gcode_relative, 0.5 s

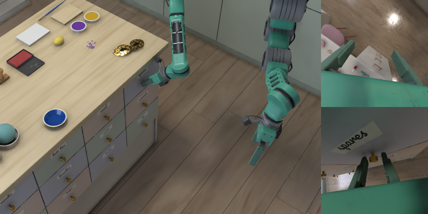R 165 -309 46, 24 -69 -68, -94 1 -34, 36. L 475 406 433, 22 -10 -97, -91 -37 -17, 104. Base. Camera 1396 652 1694, -53 -37 -76, -59 80 2

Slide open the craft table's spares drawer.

T1 G91 G1 X0.9 Y-2.5 Z-1.6 A0.0 B0.0 C0.0 S0.2
